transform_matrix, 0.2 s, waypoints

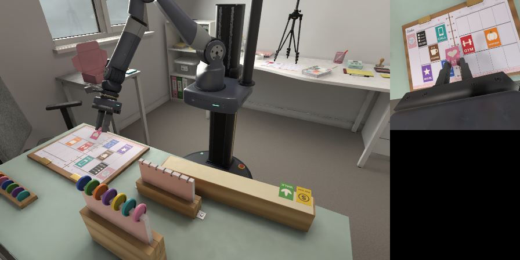R 534 -258 855, 57 4 -82, 4 -100 -2, 26. Base. Camera 977 420 1293, -74 -41 -53, -48 88 -1
matrix: 0.819 0.043 0.572 0.534 0.024 -0.999 0.041 -0.258 0.573 -0.020 -0.820 0.855; gripper: 0.026
base: 0.000 0.000 0.000

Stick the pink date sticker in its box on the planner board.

matrix: 0.825 0.061 0.563 0.522 0.050 -0.998 0.035 -0.304 0.564 -0.001 -0.826 0.836
base: 0.000 -0.001 0.000
